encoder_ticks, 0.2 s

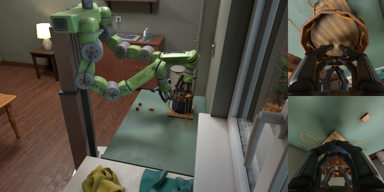R joints -12 -20 63 79 55 -133 -57, 500 -79 934, 26 16 -95, -52 85 1, 0, tips 19 -5 147, 18 5 148, -18 9 147, -18 -8 147. L joints -18 46 29 24 67 -140 -163, 594 -23 943, -24 -14 -96, 52 -85 0, 10, tips 18 13 146, 18 -13 147, -18 -13 147, -18 13 147. Torso joints 712. Base. Camera 381 -1290 1638, -2 87 -49, 100 3 0
1907,1818,2770,2946,2676,534,1395,0,19,-5,147,18,5,148,-18,9,147,-18,-8,147,1845,2573,2380,2317,2810,450,192,10,18,13,146,18,-13,147,-18,-13,147,-18,13,147,712,0,0,2048

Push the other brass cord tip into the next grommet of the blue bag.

1901,1837,2744,2942,2656,562,1373,0,19,6,142,18,-12,140,-18,-6,140,-18,6,140,1845,2567,2386,2319,2811,449,194,10,18,13,147,18,-13,147,-18,-13,147,-18,13,147,712,0,0,2048
